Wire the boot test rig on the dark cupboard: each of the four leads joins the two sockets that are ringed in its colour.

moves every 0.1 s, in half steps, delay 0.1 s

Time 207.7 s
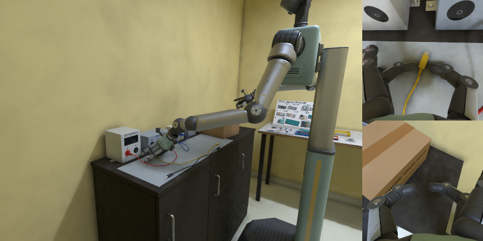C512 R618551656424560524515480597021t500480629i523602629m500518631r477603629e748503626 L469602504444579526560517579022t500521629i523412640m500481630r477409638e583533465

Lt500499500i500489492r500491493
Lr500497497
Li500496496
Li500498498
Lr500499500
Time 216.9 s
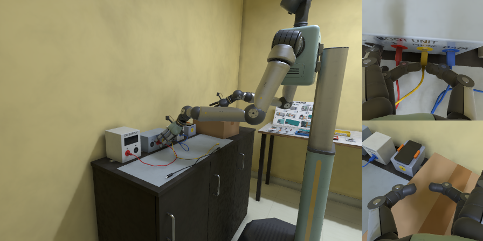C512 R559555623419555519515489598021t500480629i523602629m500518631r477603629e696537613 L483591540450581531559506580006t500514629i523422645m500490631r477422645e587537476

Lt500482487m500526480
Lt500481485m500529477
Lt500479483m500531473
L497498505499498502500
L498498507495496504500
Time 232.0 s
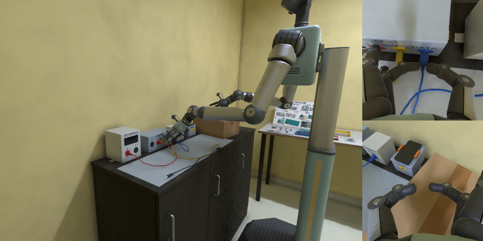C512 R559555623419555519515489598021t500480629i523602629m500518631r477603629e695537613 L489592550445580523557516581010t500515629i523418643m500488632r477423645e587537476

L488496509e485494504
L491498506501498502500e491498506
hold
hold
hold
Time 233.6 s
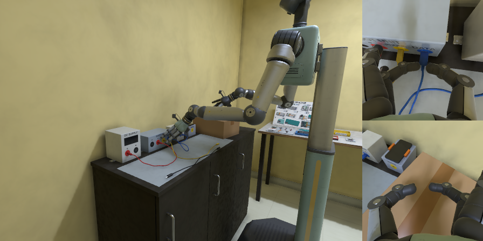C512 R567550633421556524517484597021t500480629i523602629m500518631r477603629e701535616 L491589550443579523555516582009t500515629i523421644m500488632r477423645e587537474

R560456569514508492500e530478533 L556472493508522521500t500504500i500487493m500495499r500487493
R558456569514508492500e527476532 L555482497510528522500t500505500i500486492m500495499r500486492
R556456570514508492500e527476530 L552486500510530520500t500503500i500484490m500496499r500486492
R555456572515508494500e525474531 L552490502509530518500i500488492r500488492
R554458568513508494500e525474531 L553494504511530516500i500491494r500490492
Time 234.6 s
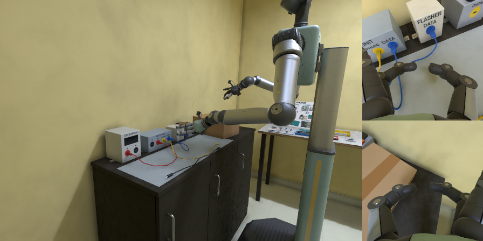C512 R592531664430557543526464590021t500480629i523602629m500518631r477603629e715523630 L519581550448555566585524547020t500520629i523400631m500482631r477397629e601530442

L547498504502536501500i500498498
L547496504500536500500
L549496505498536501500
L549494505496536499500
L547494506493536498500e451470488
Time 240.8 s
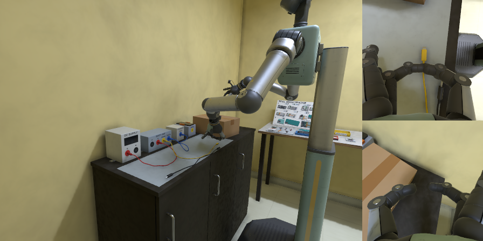C512 R592531663430557543526463589021t500480629i523602629m500518631r477603629e715523631 L562592555523583551582511444000t500508627i523415642m500498629r477411640e571519450

L502500499500500500500t500486490i500507504m500522482r500505503
Lt500490493i500507503m500517487r500507504
Lt500494495i500507503m500511491r500507504
L501502498501504502500t500496496i500503501m500508493r500504502
L504512499504516505500t500503498i500491496m500499497r500494496
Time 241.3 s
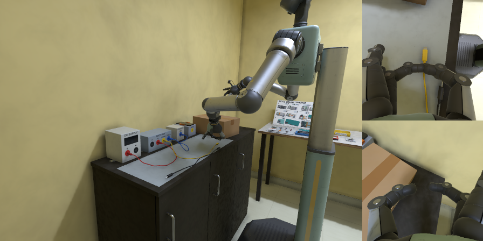C512 R592531664430557543526463589021t500480629i523602629m500518631r477603629e715523631 L561592555523583552583511445000t500509627i523424647m500498629r477418644e571519450

L504516499505520505500t500511501i500484491m500486501r500485490
L502508499503512503500t500515503i500480487m500480504r500480486
Lt500511502i500484489m500484504r500485488
Lt500506501i500487491m500492502
Lt500501500i500492494m500498500
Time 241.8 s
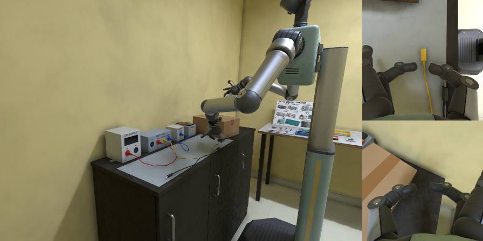C512 R592531664430557543526463589021t500480629i523602629m500518631r477603629e715523631 L562594555526582551576515437023t500521629i523405635m500481631r477401632e570519451

hold
L502500499m500501500r500499500
L504516505499490498500t500499501r500500501
L506534513496478495500m500501500r500500501
L508538512496480495500m500501500
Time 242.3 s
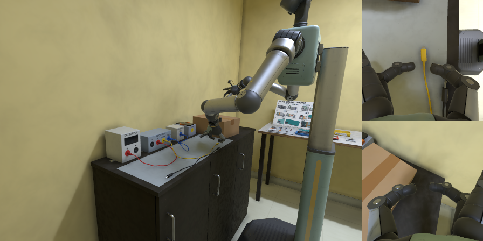C512 R592531664430557543526463589021t500480629i523602629m500518631r477603629e715523631 L562595556525582552578515439025t500522628i523398630m500480631r477397629e571520451

L505532505t500499500
L502518499t500499500m500501500r500499499
Lt500499501m500501500r500498498
hold
hold
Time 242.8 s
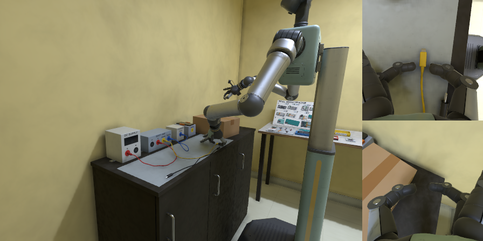C512 R593531664430557543526463589021t500480629i523602629m500518631r477603629e715523631 L563601558522582552583512446022t500520628i523398629m500481631r477399631e574523453

Lt500501502m500501500r500498498
Lt500497502m500505500
Lt500497501m500505500r500498498
Lt500497501m500505500
Lt500497501m500505500
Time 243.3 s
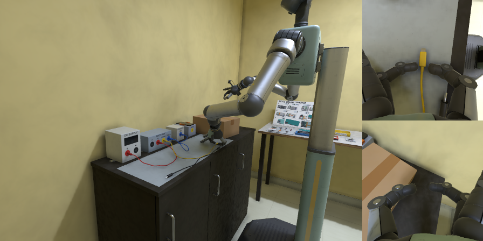C512 R592531664430557543526463589021t500480629i523602629m500518631r477603629e715523631 L563601558523582552583511446016t500518628i523398629m500485631r477400631e574523453

Lm500505500
Lt500498502m500505500
Lt500497502m500505500
Lm500501500
Lt500499500m500504497r500498498
Lt500499499i500502502m500506496r500501500
Lt500498499i500504503m500507496r500501501
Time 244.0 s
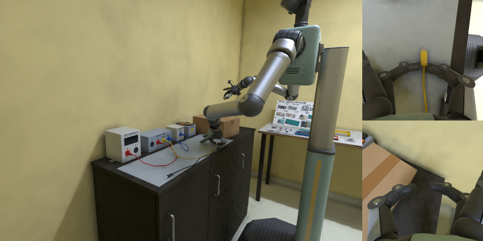C512 R592531664430557543526463589021t500480629i523602629m500518631r477603629e715523631 L563601558522582552583511446008t500515628i523398629m500490631r477400631e574523453

Li500504504r500501501
Lt500497500i500503503r500501501
Lt500496499i500505504m500508496r500502502
Li500503503r500503502
L499498496t500495499i500501500m500509496r500502501
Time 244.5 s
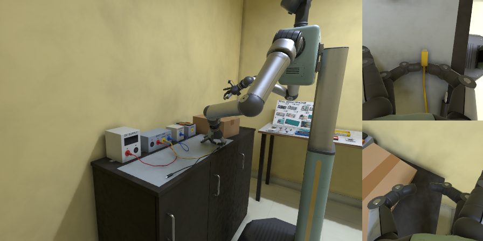C512 R592531664430557543526463589021t500480629i523602629m500518631r477603629e715523631 L563602558522582552583512446007t500516627i523405636m500491631r477402634e574523453

L499492496i500498498m500510495
L499484498t500494497i500499499m500510494r500503502
L502478499500498500500t500492496i500503502m500511493r500504503
L502464499504490499500i500505503m500512493r500505504
L503452497509480495500t500491495i500506504r500506504
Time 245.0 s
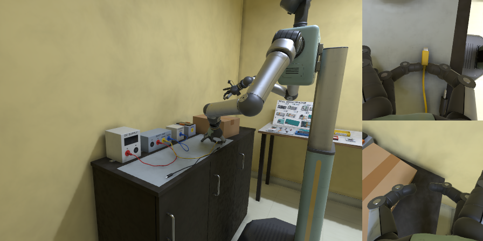C512 R592531664430557543526463589021t500480629i523602629m500518631r477603629e715523631 L563598558521582553584512447006t500516629i523406636m500492631r477407637e573523452

L502444499513474494500i500507504m500513492r500505503
L500444506515470494500t500490495i500506504m500514491r500504503
L495450518517466493500t500490494i500506504m500515490r500505503
L489460528515464496500t500489494i500506503m500516490
L485470535514464496500t500489493m500517489r500502501
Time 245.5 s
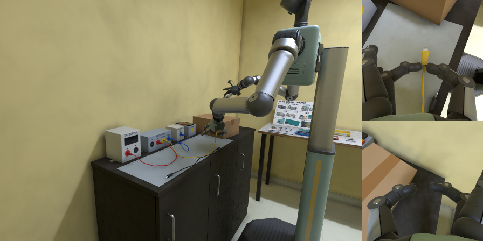C512 R592531663430557543526463589021t500480629i523602629m500518631r477603629e715523631 L561583562507573568597512478006t500515629i523416643m500492631r477415642e581522443

L482482540512464497500i500504502r500503501
L481492543508464498500i500503501r500503501
L483496544505462496500t500488493m500518488r500504502
L482498542503462497500i500502501r500504502
L482500542503462497500t500487491m500520486
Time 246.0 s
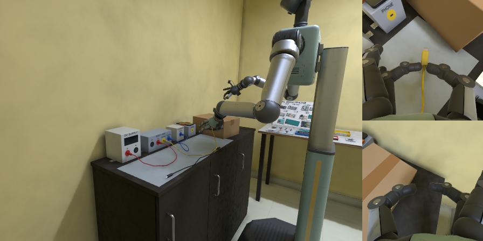C512 R592531664430557543526463589021t500480629i523602629m500518631r477603629e715523631 L555581573487569571599509509006t500515629i523422644m500492631r477419644e589529447

L481500543501462498500t500489493i500501501m500517489r500503501
L481498543499462496500t500487491m500520486
L481498545496462495500t500486490m500522484e517526564
L481498543495462495500t500485490i500499500m500523483r500499500
L481498543494464493500t500484489i500498499m500524482r500497499
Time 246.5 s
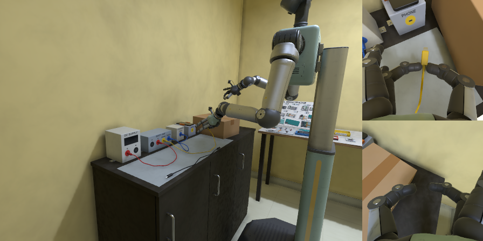C512 R592531664430557543526463589021t500480629i523602629m500518631r477603629e715523631 L549581585466571561590505543006t500515629i523422645m500491632r477423645e597537462

L479500545494464491500t500483489i500497498m500525482r500497498
L477504546491464490500t500483488m500526481
L476510542491466488500m500526480r500498499
L472518541490466486500t500482487m500527478r500499500
L471526539490468486500i500501501r500501501
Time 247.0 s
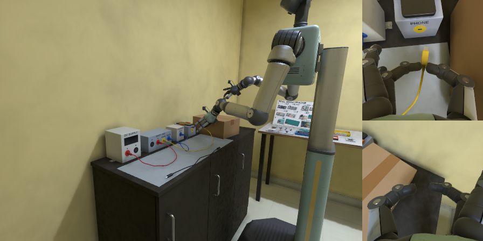C512 R592531664430557543526464589021t500480629i523602629m500518631r477603629e715523631 L543583598456580542571502570006t500515629i523419643m500491632r477419643e595540484

L472534533493474489500t500484489i500503501m500524482r500503502
L473540524496480495500t500483487m500527478
L482528511499488498500t500481485i500502501m500529475e489490534
L492510502m500530474r500501500
Li500499500m500529475
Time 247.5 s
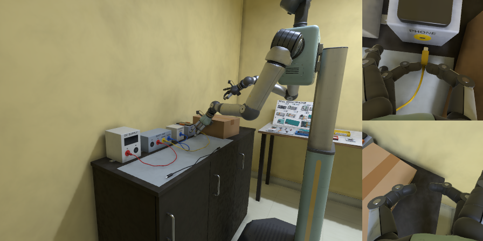C512 R592532664430557543526464590021t500480629i523602629m500518631r477603629e715523631 L536592605455584529557502582006t500515629i523422645m500491632r477422645e592537502

Lt500483488i500501501m500527479r500501500
Lt500486490i500504502m500522484r500504501
Lt500489492m500518487r500503501
L499496498498500501500i500501500r500501500
L493492498496498501500r500498500
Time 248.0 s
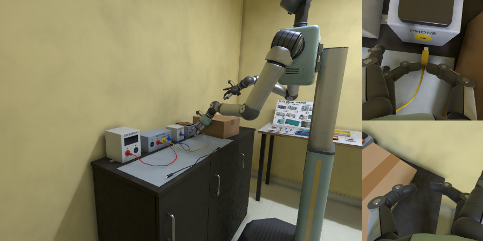C512 R592532664430557543526464590021t500480629i523602629m500518631r477603629e715523630 L536592605455584529557502582006t500515629i523425646m500491633r477425646e591537502

L487488497494498502500
L485490500494498502500
L488494501496498501500
hold
hold
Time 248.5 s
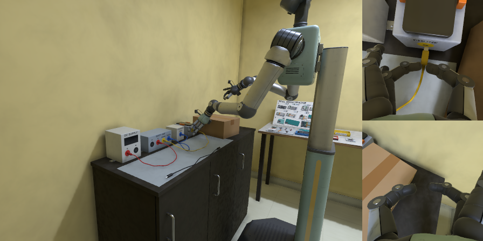C512 R592531664430557543526464589021t500480629i523602629m500518631r477603629e715523631 L533590605453585525556506583006t500515629i523424646m500491633r477423646e589535505

hold
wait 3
L501500496
hold
hold
hold
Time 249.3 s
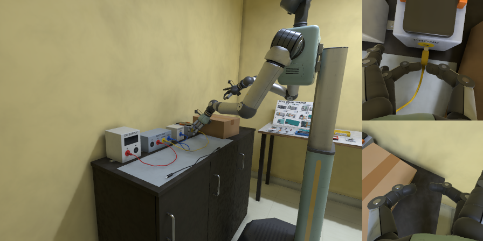C512 R592531664430557543526464590021t500480629i523602629m500518631r477603629e715523631 L533591605453585525556506583006t500515629i523424646m500491633r477423646e588535505

L501498498491498506500
L500498500484498511500
L496498501488498508500
L496498499
L498498499
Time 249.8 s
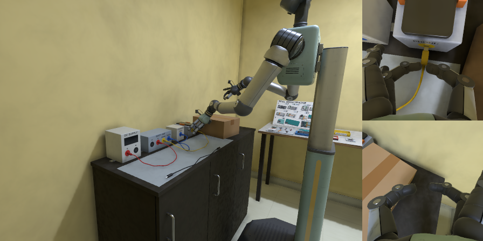C512 R592532664430557543526464590021t500480629i523602629m500518631r477603629e715523630 L533591605449584517554516583006t500515629i523424646m500491633r477423646e585532508

L496496501501500502500
L495498504499500502500
L493498504497500503500
L495498504497500503500t500487491i500499499m500522484r500499499
Lt500485490m500525481
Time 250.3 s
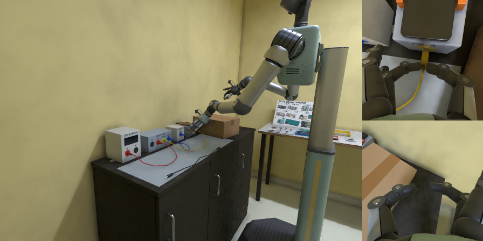C512 R592531664430557543526463589021t500480629i523602629m500518631r477603629e715523631 L532591606447583515554519582006t500515629i523424645m500491633r477423646e583531511

Lt500483488m500527478
Lt500481486i500499500m500530474
Lt500479484m500533469
hold
L494498502
L492496502501500502500
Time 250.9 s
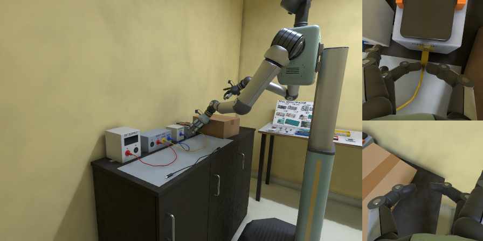C512 R592531664430557543526464589021t500480629i523602629m500518631r477603629e715523631 L532591606447583515554519582006t500514629i523422645m500491633r477422645e583531511

L492496502
hold
L492498502500500500500
hold
hold
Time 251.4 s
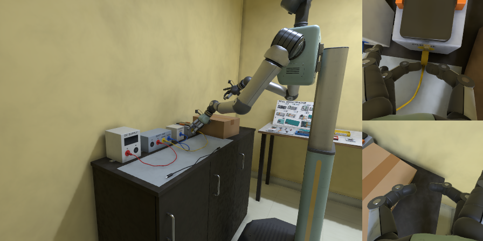C512 R592531664430557543526463589021t500480629i523602629m500518631r477603629e715523631 L532591606446583515554520582006t500514629i523422645m500491633r477422645e583531511

L492496502
L491496505
hold
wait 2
L489496505501500502500
hold
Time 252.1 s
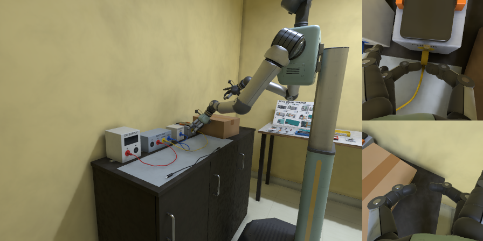C512 R592531664430557543526463589021t500480629i523602629m500518631r477603629e715523631 L532591606446583514554520582006t500514629i523422645m500491633r477422645e583530512

L488496508501500502500
L488496508499500502500
hold
hold
hold
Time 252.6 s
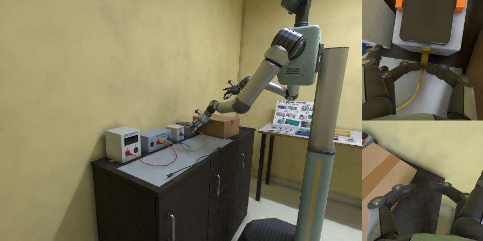C512 R592531664430557543526464589021t500480629i523602629m500518631r477603629e715523631 L531591606445583513553522582006t500514629i523422645m500491633r477422645e583530513

L496496501
L499498498
L501498498
L503498497
hold
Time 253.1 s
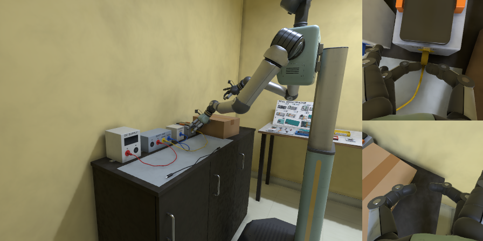C512 R592532664430557543526464590021t500480629i523602629m500518631r477603629e715523631 L531591606445583513553522582006t500514629i523422645m500491633r477422645e582530512

hold
Lt500489493m500520486
Lt500500499m500501500
Lt500501500m500499500
Lt500501500
Lt500502500m500499500
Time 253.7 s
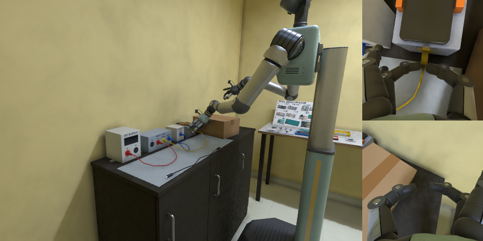C512 R592531664430557543526464589021t500480629i523602629m500518631r477603629e715523631 L531591606445583514553522582006t500514628i523422645m500491633r477422645e582530512

Lt500502500m500498500
Lt500505500i500498499m500495499r500498499
Lt500507500i500488494m500491498r500488494
Lt500505500i500486492m500493498r500486492
Lt500501500i500486492m500496499r500486492
Li500487491m500499499r500487491
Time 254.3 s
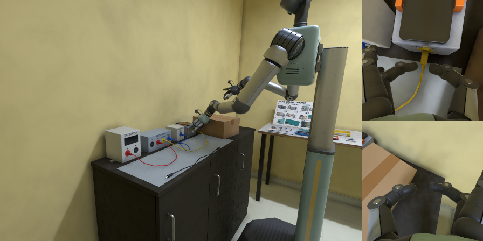C512 R592531664430557543526464589021t500480629i523602629m500518631r477603629e715523631 L531591606445583514553522582020t500521629i523413640m500483631r477413640e583530512

Li500489492r500490492
L507488488r500494495
L519470472502504501500r500496496
L528460457504512505500i500498498
L532464442505522511500t500499500i500499499
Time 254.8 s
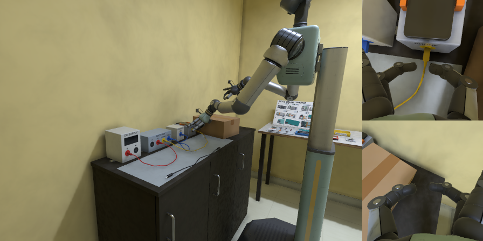C512 R592532664430557543526464590021t500480629i523602629m500518631r477603629e715523630 L533588604445582515554522581020t500520629i523398630m500482631r477400631e581531508

L530474434506530513500r500496496
L526484435505534511500r500496496e486500390
L523490440507534511500
L521492440506534509500
L519494441506536507500
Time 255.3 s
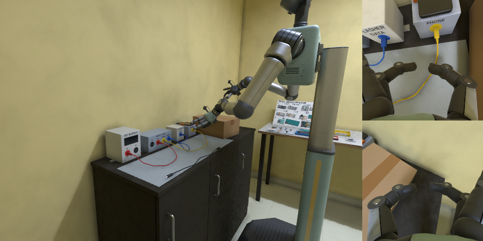C512 R592531664430557543526464590021t500480629i523602629m500518631r477603629e715523630 L540581588444575534572524566020t500519628i523398629m500482630r477401632e576531479

L517494441506536507500
L516496446507536504500
L514496446507536502500e497464412
L514496446504536501500
L515496450502536499500
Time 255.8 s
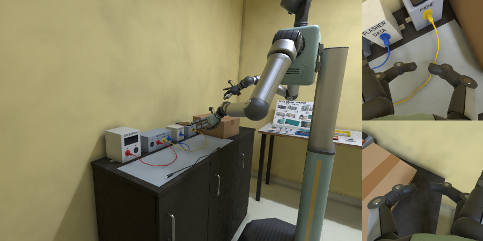C512 R592531664430557543526464590021t500480629i523602629m500518631r477603629e715523631 L545580573456570556588524540020t500519628i523398629m500482630r477401632e580526452

L515496450501536498500
L515496450499536498500
L515496450499536496500
L515496450497536497500
L514496451495536497500
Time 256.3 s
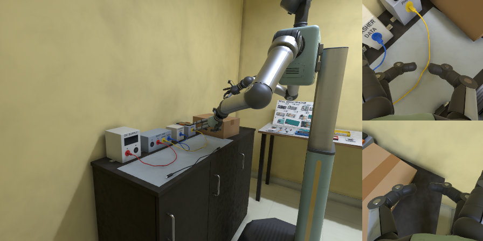C512 R592531664430557543526463589021t500480629i523602629m500518631r477603629e715523631 L549579560478570568597522508020t500519628i523398629m500482630r477401632e573511435

L515496448495536497500
L515496448493536498500
L517498448491536498500
L517504448489534499500
L516510446487534499500
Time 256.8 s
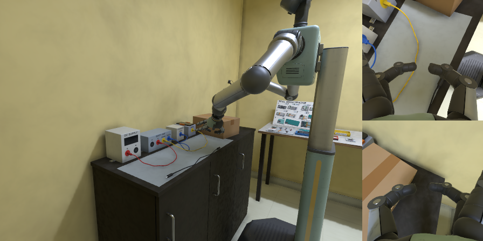C512 R592531664430557543526463589021t500480629i523602629m500518631r477603629e715523631 L554579546503574567595520474020t500519628i523398629m500482630r477401632e567497428

L517520450487534499500
L515534455486532502500
L513550463488530503500
L508558477492524502500
L505548488496516501500
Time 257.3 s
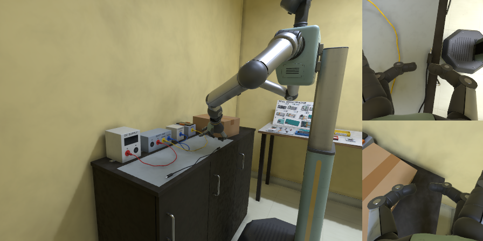C512 R592531663430557543526463589021t500480629i523602629m500518631r477603629e715523631 L558587533521581555582516445020t500519628i523398629m500482630r477401632e564494429

L503522495
hold
hold
hold
hold
